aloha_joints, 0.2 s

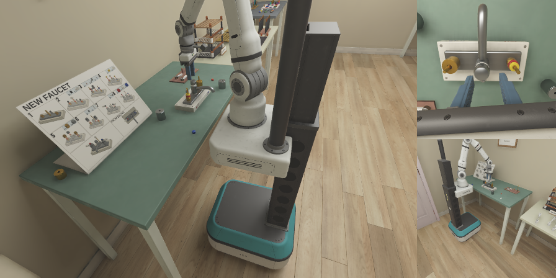R joints 30 10 127 0 42 147, 393 -193 1011, 0 0 -100, -6 100 0, 41. Torso joints 525. Base. Camera -87 745 1457, 31 -70 -64, -93 -35 -8
[0.523, 0.179, 2.225, -0.004, 0.736, 2.562, 0.37, 0.525, 0.000, 0.000, 0.000]

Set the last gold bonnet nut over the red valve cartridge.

[0.411, 0.136, 2.229, -0.020, 0.791, 2.553, 0.37, 0.525, 0.000, 0.000, 0.000]
